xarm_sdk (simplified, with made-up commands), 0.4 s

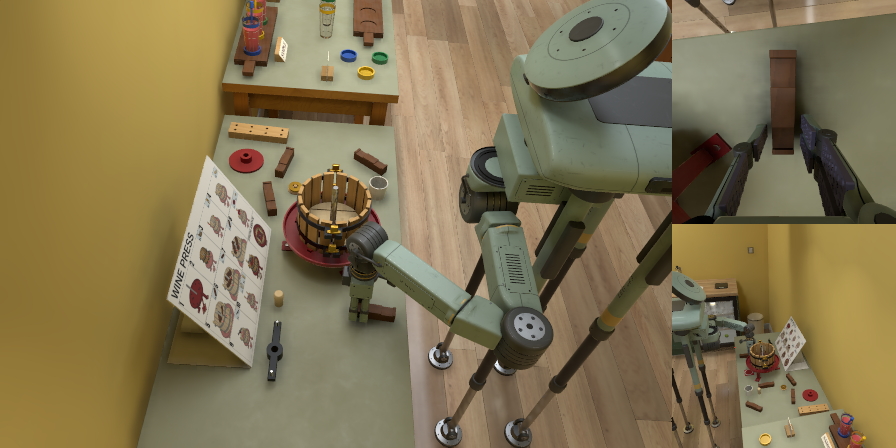R 502 156 31, -3 1 -100, 11 99 0, 42. Base. Camera 611 920 1180, -3 -67 -74, -100 -3 6
arm.set_servo_cartesian([502.5, 156.1, 30.7, 179.8, -1.7, 173.9])
arm.set_gripper_position(299)
base.move(0.0, 0.0, 0.0)

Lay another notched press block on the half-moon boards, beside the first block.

arm.set_servo_cartesian([502.5, 156.0, 31.3, 179.8, -1.7, 173.9])
arm.set_gripper_position(16)
base.move(0.0, -0.2, 0.0)
